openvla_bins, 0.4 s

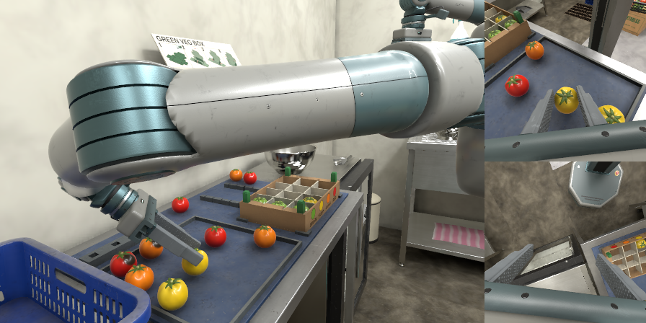R 547 -256 1011, 5 97 24, -89 15 -43, 128. L -100 188 644, 72 62 31, 22 22 -95, 45. Base. Camera 405, -5 -97 -24

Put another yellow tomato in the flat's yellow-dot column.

128 128 128 128 128 128 255 160 89 165 129 128 128 87 128 128 128
